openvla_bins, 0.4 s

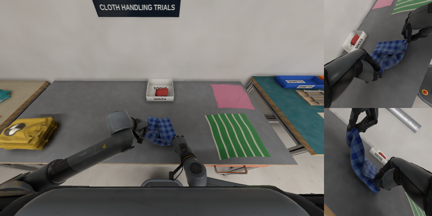R 70 201 607, -9 27 96, -22 -94 25, 0, tips 15 42 123, 24 48 124, 6 50 125, -13 48 121. L -105 143 571, -11 74 67, -48 55 -69, 0, tips 16 -42 123, 24 -51 125, 6 -47 124, -13 -47 121. Base. Head 0 52. Camera 1461, 0 -62 -79

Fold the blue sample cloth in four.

128 122 126 118 130 127 0 128 128 128 128 128 128 128 128 128 128 128 128 128 128 128 128 128 128 0 128 128 128 128 128 128 128 128 128 128 128 128 128 128 128 128 128
